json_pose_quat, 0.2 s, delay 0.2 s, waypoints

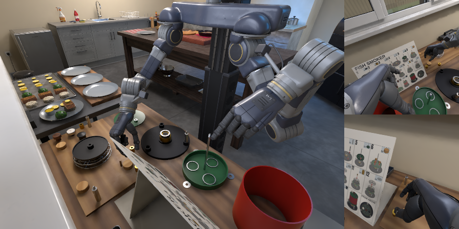R 540 85 114, -3 49 -87, 100 9 1, 17, tips 15 24 124, 15 70 125, 6 43 74, -10 40 66, -21 39 60. L 372 352 282, -5 -37 -93, -99 13 0, 72, tips 15 12 123, 15 -106 124, 6 -44 75, -10 -40 66, -21 -39 60. Base. Camera 741 526 582, -56 -61 -56, -74 67 0
{"right": {"position": [0.540, 0.085, 0.114], "rotation": [0.184, -0.650, -0.715, -0.177], "gripper": 0.017, "thumb": [0.015, 0.024, 0.124], "index": [0.015, 0.070, 0.125], "middle": [0.006, 0.043, 0.074], "ring": [-0.010, 0.040, 0.066], "little": [-0.021, 0.039, 0.060]}, "left": {"position": [0.372, 0.352, 0.282], "rotation": [0.144, 0.649, -0.736, 0.126], "gripper": 0.072, "thumb": [0.015, 0.012, 0.123], "index": [0.015, -0.106, 0.124], "middle": [0.006, -0.044, 0.075], "ring": [-0.010, -0.040, 0.066], "little": [-0.021, -0.039, 0.060]}, "base": [0.000, 0.000, 0.000]}

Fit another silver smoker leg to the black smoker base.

{"right": {"position": [0.634, 0.068, 0.101], "rotation": [0.184, -0.706, -0.653, -0.205], "gripper": 0.018, "thumb": [0.015, 0.023, 0.124], "ring": [-0.010, 0.040, 0.065]}, "left": {"position": [0.372, 0.352, 0.283], "gripper": 0.071, "middle": [0.006, -0.043, 0.075], "little": [-0.022, -0.039, 0.060]}, "base": [-0.001, -0.001, 0.001]}
